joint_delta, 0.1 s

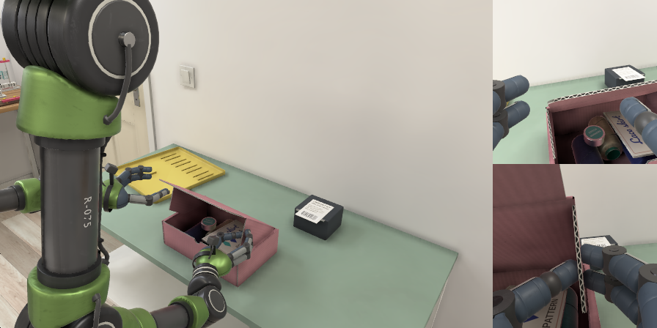R joints -7 -20 80 131 -49 -53, 480 -125 941, 99 2 11, 2 -100 -1, 0, tips 0 -3 141, 12 11 146, -12 12 145. L joints -1 -41 119 88 -49 -13, 395 108 1046, 98 -19 -6, -20 -96 -17, 74, tips 0 46 146, 12 -45 147, -12 -45 147. Torso joints 745. Base. Camera -152 -630 1553, 70 55 -45, 63 -78 2

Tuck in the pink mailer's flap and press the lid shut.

R499501499499500501500t500512494i500485493m500489495 L418539651148434870501t500500500i500500500m500500500 B500500500
